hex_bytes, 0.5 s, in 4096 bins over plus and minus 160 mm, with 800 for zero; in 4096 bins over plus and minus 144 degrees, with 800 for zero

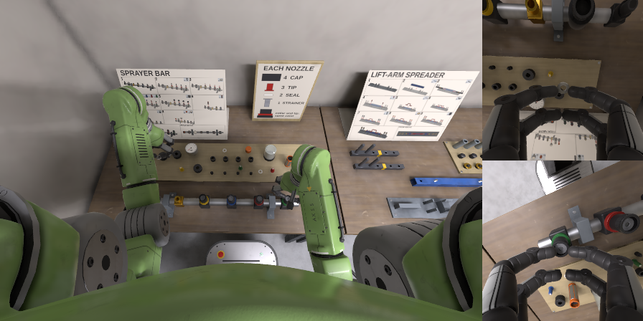R 169 695 219, 0 100 0, -93 0 36, 15, tips 18 -16 131, 18 15 131, -18 11 128, -18 -9 128. L -291 643 358, 0 100 0, -100 0 0, 12, tips 18 14 131, 18 -14 131, -18 -8 128, -18 7 128. Base. Head 0 63. Camera 802, 0 89 45, 100 0 0

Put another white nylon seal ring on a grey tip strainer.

533A5081C81977A917DA78007FC80180080080080083781A8007AF8199883178BB800800800FFF800800800800800800800800800800800800800800800800800
